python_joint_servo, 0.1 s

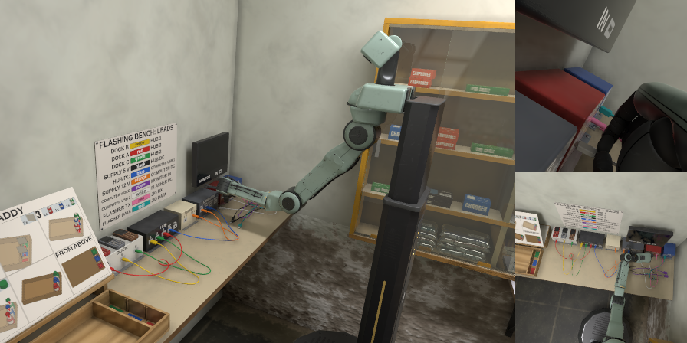R joints -2 30 63 -60 -75 90, 761 -162 36, 27 -35 -90, 17 -90 41, 0, tips 22 49 128, 24 67 132, 8 54 76, -13 52 68. Torso joints 604. Base. Camera -287 1391 817, 47 -83 -31, -85 -51 7
arm.servo_j([-0.043, 0.531, 1.091, -1.044, -1.307, 1.572])
arm.gripper.move(0.000)
arm.move_thumb(0.022, 0.049, 0.128)
arm.move_index(0.024, 0.067, 0.132)
arm.move_middle(0.008, 0.054, 0.076)
arm.move_ring(-0.013, 0.052, 0.068)
torso.move(0.604)
base.move(0.000, 0.000, 0.000)

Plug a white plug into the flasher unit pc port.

arm.servo_j([-0.051, 0.560, 1.046, -1.048, -1.297, 1.589])
arm.move_thumb(0.023, 0.056, 0.125)
arm.move_index(0.026, 0.055, 0.126)
arm.move_middle(0.008, 0.053, 0.077)
base.move(0.000, 0.000, 0.001)
